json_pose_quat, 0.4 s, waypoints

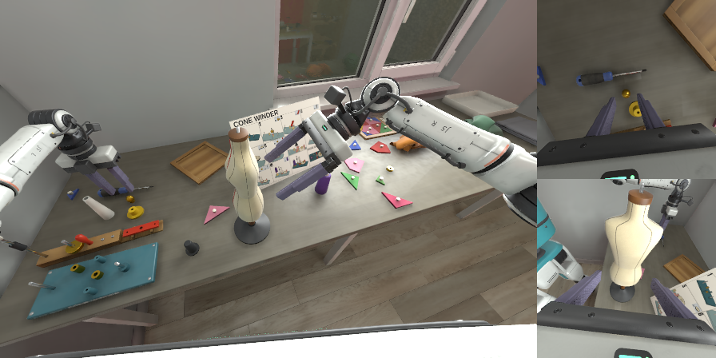R 446 -42 1027, -13 75 -65, 99 16 0, 116. L 567 488 856, -1 -1 -100, 16 -99 0, 49. Base. Camera 148 -5 1352, 66 -4 -75, -6 -100 0
{"right": {"position": [0.446, -0.042, 1.027], "rotation": [0.321, -0.587, -0.691, -0.271], "gripper": 0.116}, "left": {"position": [0.567, 0.488, 0.856], "rotation": [0.002, 0.997, 0.079, -0.004], "gripper": 0.049}, "base": [0.000, 0.000, 0.000]}

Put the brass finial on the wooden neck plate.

{"right": {"position": [0.439, -0.003, 1.019]}, "left": {"position": [0.567, 0.488, 0.812], "rotation": [0.001, 0.997, 0.082, 0.001]}}
